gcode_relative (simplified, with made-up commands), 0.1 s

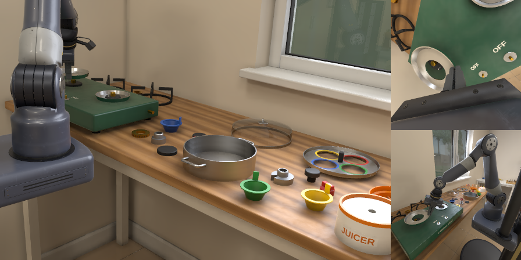R 353 413 980, 18 31 -93, -46 -81 -36, 3. Base. Camera -404 -1068 1350, 65 69 -33, 74 -67 5

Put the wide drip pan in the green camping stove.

G91 G1 X4.0 Y2.7 Z-0.8 A0.0 B0.0 C0.0 S0.0
